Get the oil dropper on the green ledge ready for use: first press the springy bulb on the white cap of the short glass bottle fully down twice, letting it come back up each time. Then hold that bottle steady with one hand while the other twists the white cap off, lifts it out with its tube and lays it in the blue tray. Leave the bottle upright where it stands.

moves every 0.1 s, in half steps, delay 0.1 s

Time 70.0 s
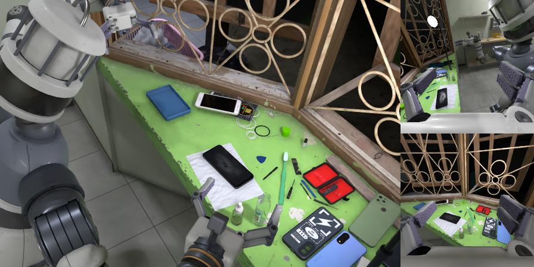C546 R527640352549507587587501451120e482701294 L462631465536507407407508464120e377643505

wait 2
R504504500499502502500
R511512500496506505500e490496489
R519520502495510506500e479490477
R525528503491512509500e473484468
R529536504491514511500e468480464
R532544506488516512500e465472460
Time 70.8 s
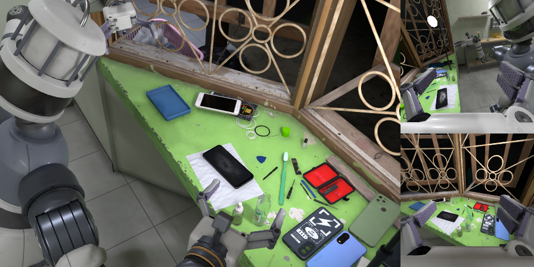C546 R530643352553512584584503447120e479699290 L462631465536507407407508464120e377643505

R533552509485518513500e463464457
R534558511482518511500e463456455
R532566517478516510500e467448456
R528574521479512508500e472442461
R519580526479508508500e476438465
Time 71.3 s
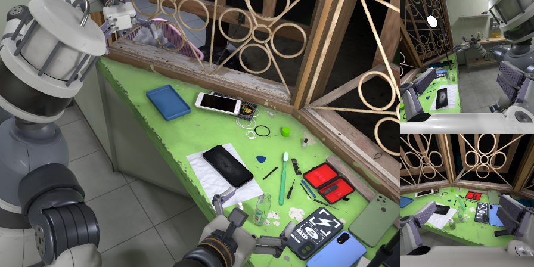C546 R539657355562529573576502435120e469687279 L462631465536507407407508464120e377643505

R510584531479502508500e486434472
R500586538479498508500e494432475
R490588542481494507500e501436483
R480590544483490508500e506442487
R472586542485486509500e515446496
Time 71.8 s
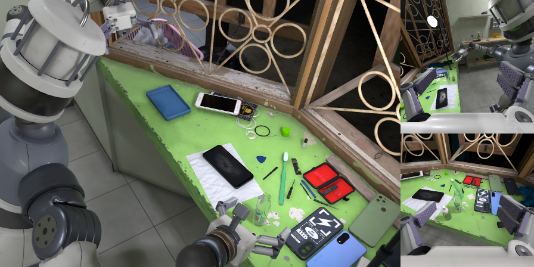C546 R540678364560544567576496435120e468672273 L462631465536507407407508464120e377643505

R466580542489484510500e518454499
R461576537491484511500e519466502
R461564533493486510500e517474501
R462554525496488509500e517476506
R469538519499490508500e512482503
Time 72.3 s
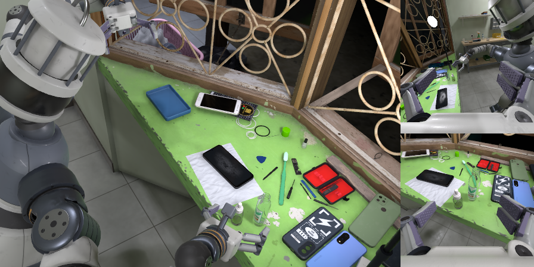C546 R532696373548554569583497445120e472664274 L462631465536507407407508464120e377643505

R478526514499492506500e510488502
R488514508
hold
hold
hold
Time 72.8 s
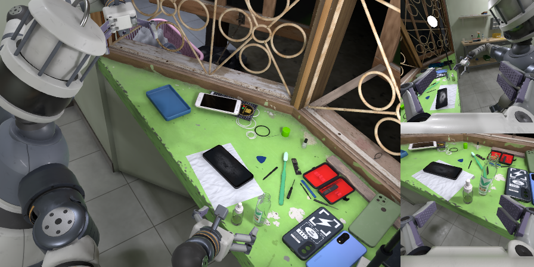C546 R528700375543556571586500448120e473662274 L462631465536507407407508464120e377643505

R503504503501500498460 L506502496509502491500
R506508507503502497460 L516506490520504476500
R509514515510506493460e507516503 L531512481535508457500e516492499
R510518518513510491460 L542516475547510440500
R511518520517512488460 L549520470556516429500
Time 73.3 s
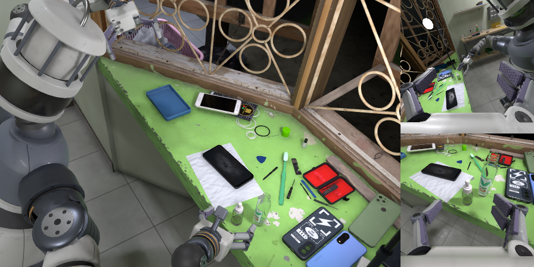C546 R529703378547551572584500446079e475665275 L467633462535516408411537473120e382641505

R510516518517512488467 L552522469560520426500
R508514517517512488500e514516508 L551526470560526426500
R507514514517514486500e520510514 L548528471559528428500
R508514512517514486500e527502517 L548530471558534430500
R508512510517514486500e541484521 L546530471556536431500
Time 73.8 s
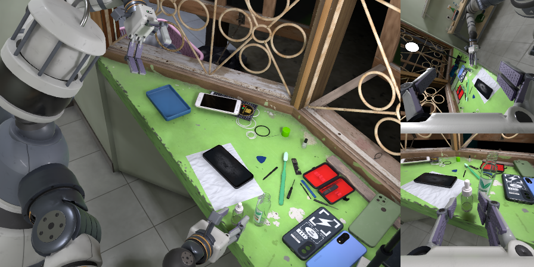C546 R531706381558537572578499438046e478668276 L478638455533538413445582515120e393637504

R508510510517512488500 L546530472555542433500
R507510514517510488500 L545532474556544435500
R507512514513508491500 L545536474555548437500e559490481
R508512512510504493500 L542534475552548443500e557494480
R507512510 L533526480540540455500
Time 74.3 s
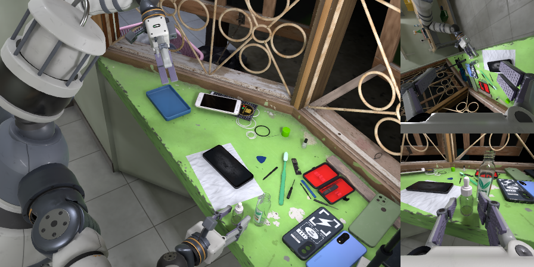C546 R533710384567522571572500431046e492663285 L489647448528560425512575565120e409633500

R504510506501502498460 L521518488527528470500
R502506505500500500460 L510510493514514484500
R501502503500500500460
R500500500
R498500499500500500460
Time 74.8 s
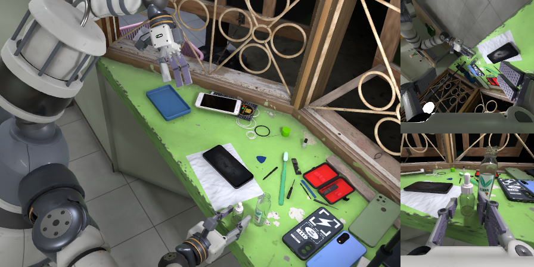C546 R534711385568521571572500431030e495662288 L492650446528566430531563571120e413633498

R500500500500500500471
R500500500
hold
hold
hold
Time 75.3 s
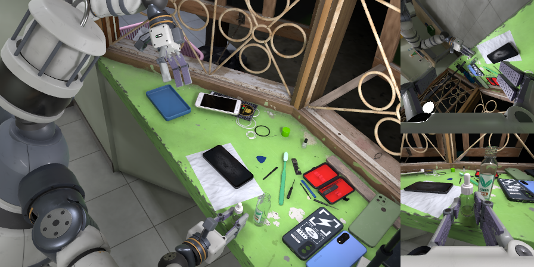C546 R534711385568520571572500431029e495662287 L492650446528565430531563571120e413633498

hold
R500494500 L506506496508510493460
R500488500 L515512491516522483460
R500474500 L525524483531540470460
R499462502 L534532478541554459500
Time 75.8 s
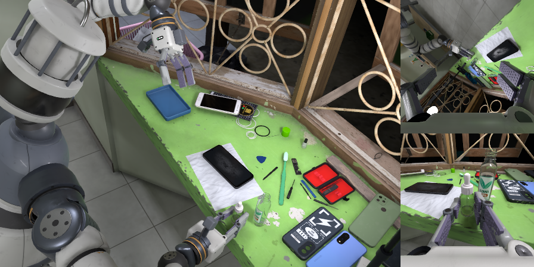C546 R534709385568521571572500431029e493662286 L495652445525570433546553572119e417632496

R496452514500496500500 L538538475547566453500
R489452528500490500500 L539538476548570453460
R482466549500484500500 L539540478548574458460e561502457
R475482565500478500500e542488534 L536540479547578460460e561506457
R472494575500474500500 L536540479545582463460
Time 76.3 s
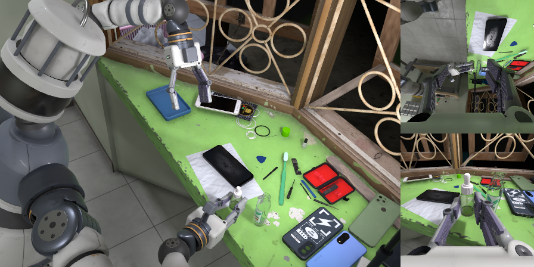C546 R531700392562521575577500436029e492662285 L503660440519583448589508546078e428632489

R472500577500474500500 L535540481544582467460
R469500578500474500500 L533538480542586471460
R471500579500474500500 L530538483540586474469
R470500576500472500500 L529536485539588478500
R472500577500472500500 L527536484539590482500
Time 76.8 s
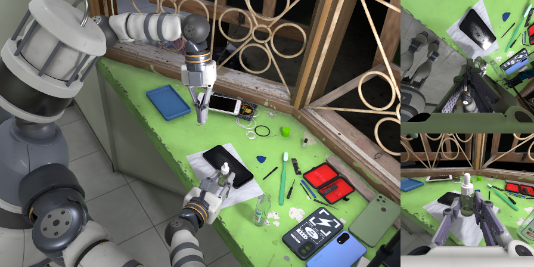C546 R524700412543521588590500456029e507658301 L511670435510595470592480468000e443632473

R471502574500474500500 L526532486536592488500e542510431
R472502571500476500500 L524530487535594492500e541512429
R475500561500480500500e525490555 L520526489532594497500e534512425
R480500548500484500500e519492546 L515522491529590500500e530508430
R487500534500488500500e512494532 L510514493523572502500
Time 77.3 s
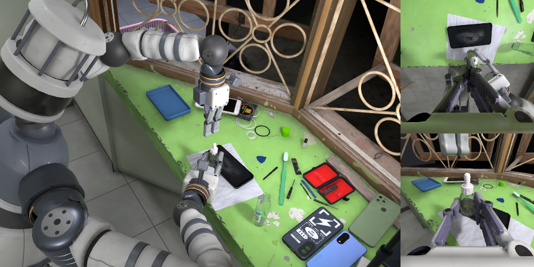C546 R518700427528521594596500471029e513656313 L516676432502600491548491413000e451634459

R492500523501492498500 L508510497517550501500
L505506498509526500500
L503502499
hold
hold
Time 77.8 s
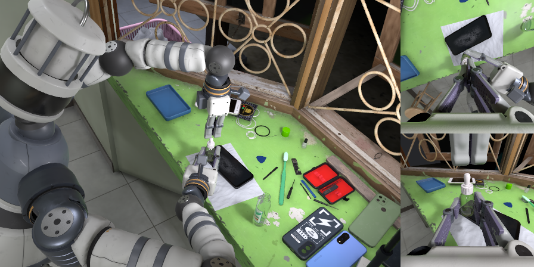C546 R517700430524521595597499476029e515656317 L517678432500600500520500402000e454635451

R500500500
R500494500
R499482502
R500470500
R500460500
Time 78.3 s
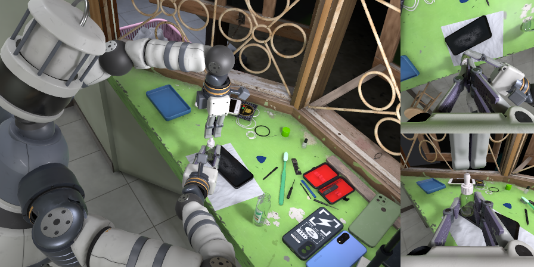C546 R517697430524521595597499476029e514654317 L517678432500600500520500402000e454635451

R500458500
R501452503
R502458501504500500500
R502468501
R502486501
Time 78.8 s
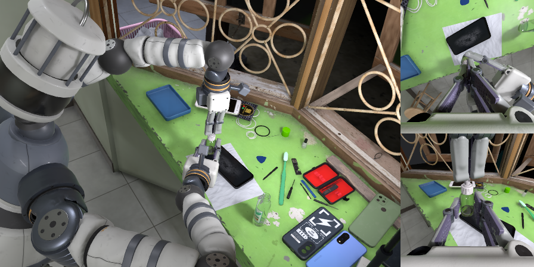C546 R517692430523524594597501476029e513649316 L517675432501600500520500402000e454634451

R502510501
R500530500
R500538500503500499500
R498532499e505516504
hold
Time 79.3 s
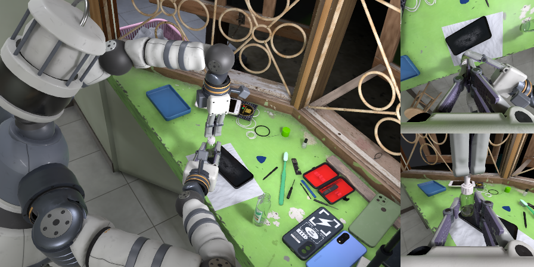C546 R517697431524520595597499476029e514655317 L517678432500600500520500402000e454635451

R498498499
R498472499
R498456499
R500452500
R500458500
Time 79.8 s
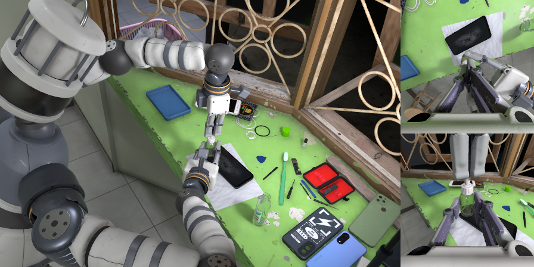C546 R517694430523523595597500476029e514651316 L517676432500600500520500402000e454635451

R502468501
hold
hold
hold
R500502500 L501520498
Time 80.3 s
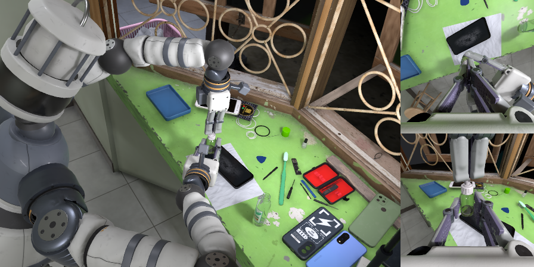C546 R517691430523523594597500476029e513648316 L517675432501600500520500402000e454633450

R500520500 L501514498
R500532500 L499514497
R498530499 L499512497499500502533
R498522499 L498506499
L500500500
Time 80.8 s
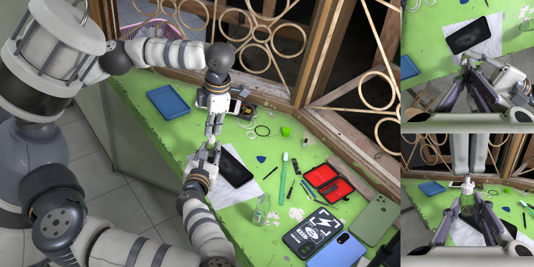C546 R517696431524520595597500476029e514654316 L517676432500600500520500402000e454634450

hold
R498504499
hold
R498502499 L500502500
L499514502
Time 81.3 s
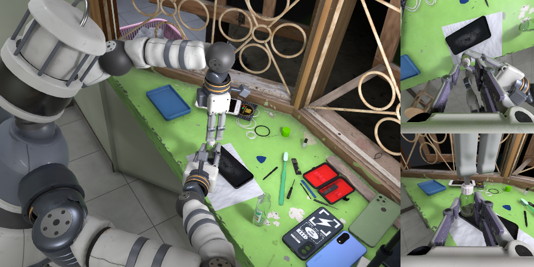C546 R517696431524521595597500476029e514654316 L517676432500600500520500402033e454634450

L499530502
L501538503
L501538503
L499526502
L500516500
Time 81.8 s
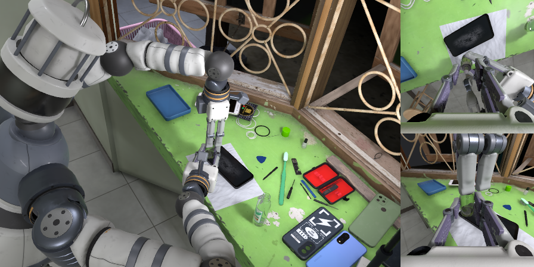C546 R517697430524521595597500476029e514654316 L517684432500600500520500402033e454637454

hold
hold
L500500500
L500500500500500500467
hold
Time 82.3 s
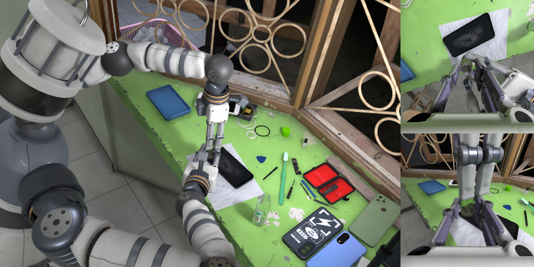C546 R517697430524521595597500476029e514654316 L517684432500600500520500402033e454638454

hold
hold
hold
hold
hold
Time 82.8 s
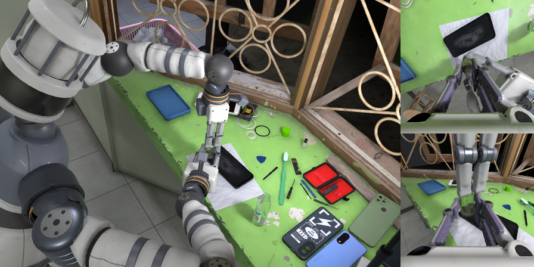C546 R517697430524521595597500476029e514654316 L517685432500600500520500402019e454638454

hold
L499500497500488500500
L499500497500462500500
L501500498500428500500
L501500498498396499500e502500501
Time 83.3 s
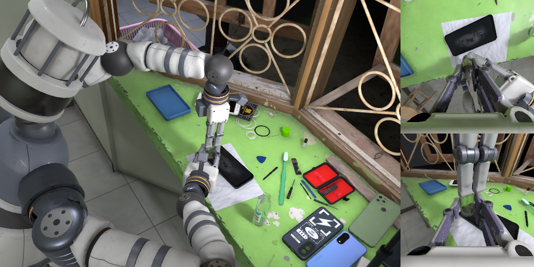C546 R517697430522520595597500477029e514655316 L517685432500600500540501408019e454637454

L501500498498380499500
L501500498500372500500
L501500498500372500500
L501500498500372500500e499494497
L499500497501372498500
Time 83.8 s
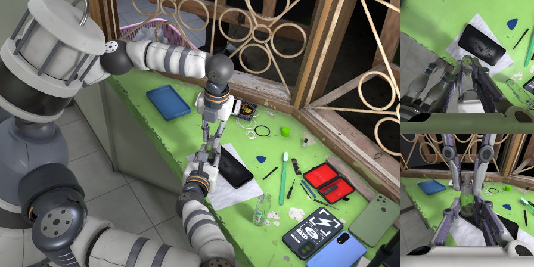C546 R517697430524521595597500476029e514655316 L517684432499600500599501486019e454636453

L501500498501374498500
L501500498500372500500e499496497
L501500498500372500500
L501500498500374500500
L501500498501374498500
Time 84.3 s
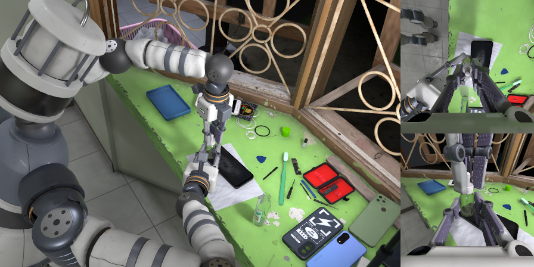C546 R517697430524521595597500476029e514655316 L517684432500600500570500571019e454635453

L501500498501372498500e501494498
L501502498500372500500
L501502498500372500500
L501502498500372500500
L501502498500372500500
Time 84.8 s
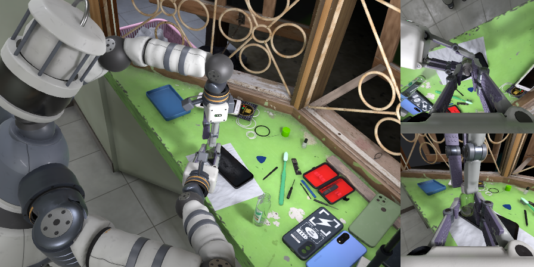C546 R517697430524521595597500476029e514655316 L517684432500600500475500597019e453633452

L501502498500374500500e501494494
L500502500500374500500
L500502500500374500500
L500502500500374500500
L501502498500374500500e498494495
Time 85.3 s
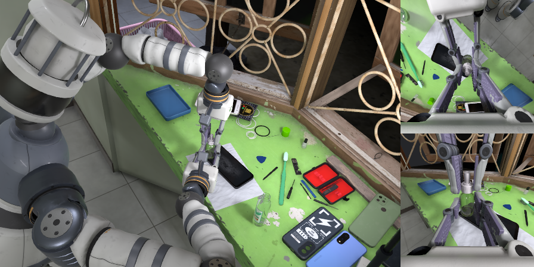C546 R517697430523521595597500476029e514654316 L517684432500600500402500517019e452630450

L501502498500372500500
L501504498500374500500
L501498498500400500500
L499488497500444500500
L499486497500480500500
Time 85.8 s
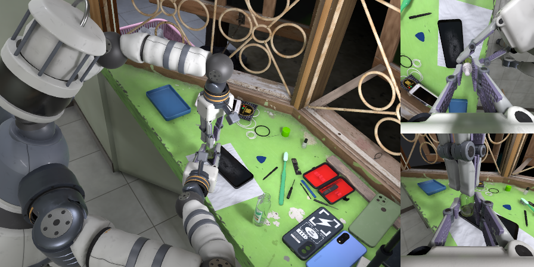C546 R517697430524521595597500476029e514654316 L517684432500600500422500438019e452628449

L498488499
hold
L500498500
hold
hold
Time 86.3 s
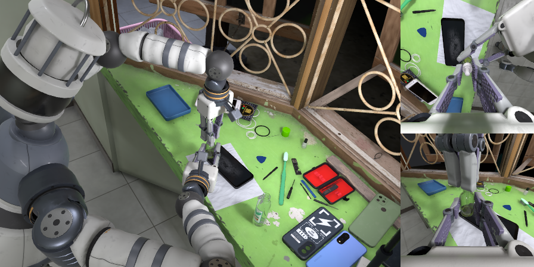C546 R517697430524521595597500476029e514654316 L517682432500600500424500435019e452627448

R500506500 L500488500500506500500
R500510500 L500472500500510500500
R500516500 L500450500500520500500
R500516500 L497436501500524500500
R500512500e502502505 L493438516498522495500
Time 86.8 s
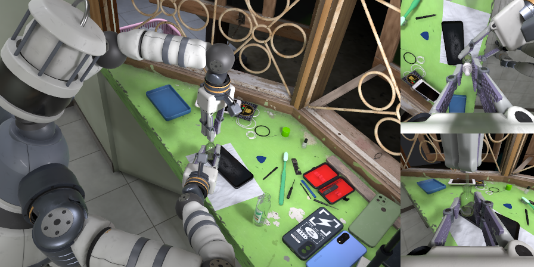C546 R517699431524521595597500476029e514656317 L517675432500600500419500442019e451626446

R501506498 L484452535494512489500e465462557
R504502491500504500500 L472478562489500480500e434448611
R511504481500508500500 L462502579486488474500e410454639
R520502461500514500500 L456516588483482470500e396468642
R528504443499520502500 L452520590480480471500
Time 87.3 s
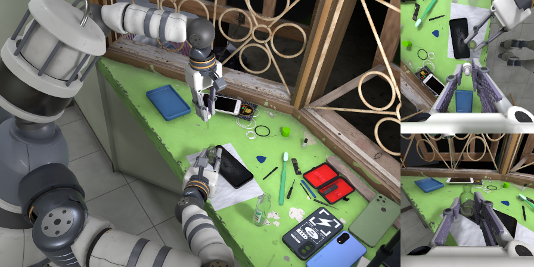C546 R519700427528521594596500472029e513656314 L511669446518598493419511442019e435616469

R537506423499526502500 L453524589479480473500
R541508411500532500500 L454526587479482473500
R543508401500534500500 L453532589479482473500e392534594
R539508399500534500500 L452534590477482472500e390550586
R537508398500534500500 L454536591477482474500e393562576
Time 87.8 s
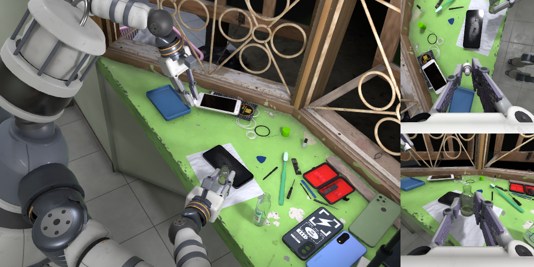C546 R528702406549521584586500449029e504659297 L500676468543588481433517428019e409621493

R532508400500534500500 L454538591477482474500
R528514405500532500500 L455540589474484475500
R522520418500526500500 L455544589474484475500
R513530447501516498500 L457546590474484475500
R506536476 L457548590474484475500
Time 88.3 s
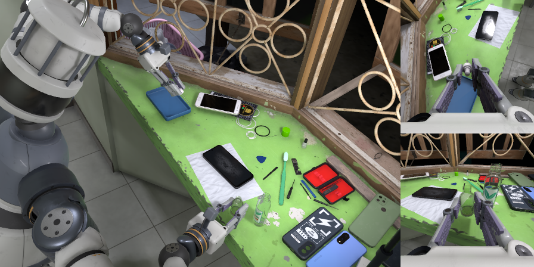C546 R533706386567521571573500432029e491663284 L489686489564571471447513416019e385639505

R502534495 L457552590472486474500
R502526501 L455556589471488476500
R500514500 L457554584473488477500
L463548577476490480500
L474536558483492484500
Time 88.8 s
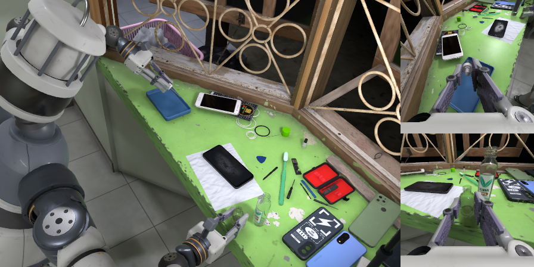C546 R534711385567520571573500431029e494663287 L479698509579550464457503410019e372655506

R500502500499502502500 L483524538490494489500
L492512518
hold
hold
hold
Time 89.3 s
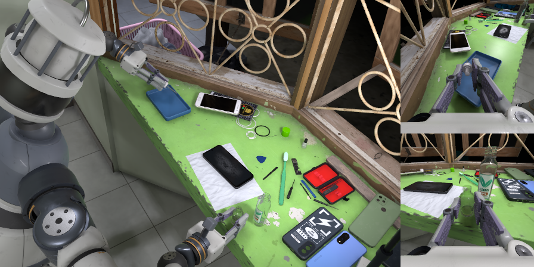C546 R534711385568521570572500431029e494663287 L476701515582544464460501408019e371658506

L501500498498502499500
L501502498
L502510496
L502520495
L503528493
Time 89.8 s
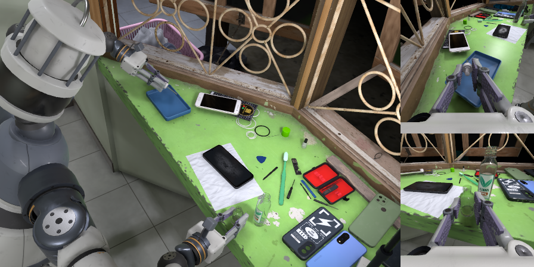C546 R534711385568521570572500431029e494663287 L477703514582544463459500409019e372658506

L503532493
L502530495
R500502500500500500513 L501524498500500500517
L500514500
hold
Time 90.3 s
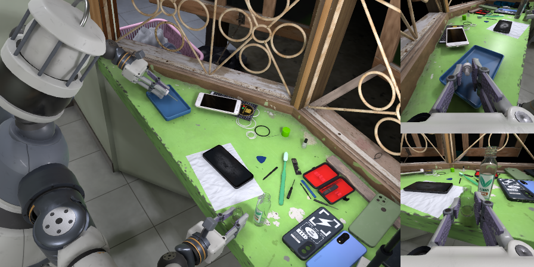C546 R534711385568520570572500431029e494663287 L477709513582544463459500409019e373660507

hold
hold
hold
hold
hold
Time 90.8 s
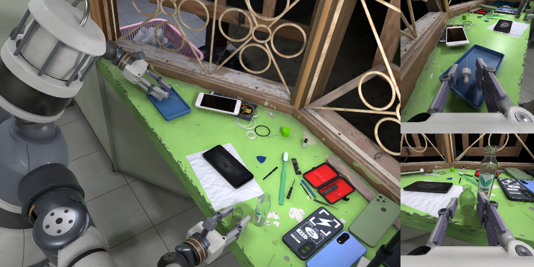C546 R534711385568521570572500431042e494663287 L477709513582544463459500409036e373660507

hold
hold
R498496495497498503510 L500494500
R495494491492496507500 L497486501
R490488484486494511500 L492472503
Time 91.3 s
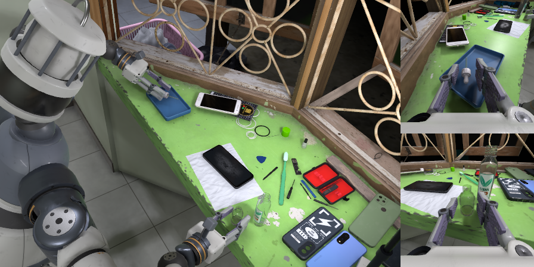C546 R533711384567523570572500431042e494663287 L477708513582544463459500409036e373660507

R484482482483490514500 L487460505
R483478479482486516500 L481452509501500503500
R483476479482482516500 L478446510503500508500
R484476477483480514500 L469444515505500513500
R486474474483478512500 L466442517506500516500
